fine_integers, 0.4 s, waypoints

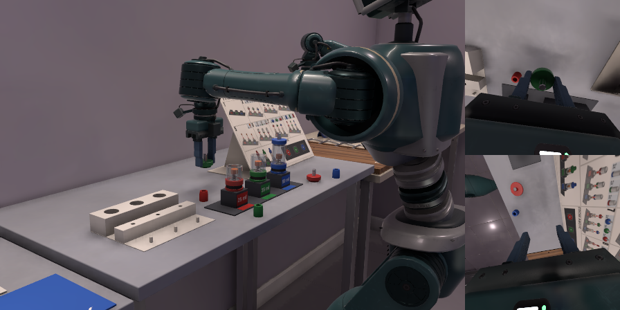R 419 -319 218, 0 0 -100, 100 1 0, 54. L 539 70 92, 1 0 -100, 0 -100 0, 43. Base. Camera -313 1059 406, 59 -78 -22, -79 -61 0
41909,-31891,21777,22137,22269,-86,5401,53933,7016,9239,31398,-21,85,4340,0,0,0

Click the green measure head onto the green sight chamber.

42030,-32015,21669,22159,22284,-91,5401,54037,6917,9177,31435,-8,37,3344,-805,597,1
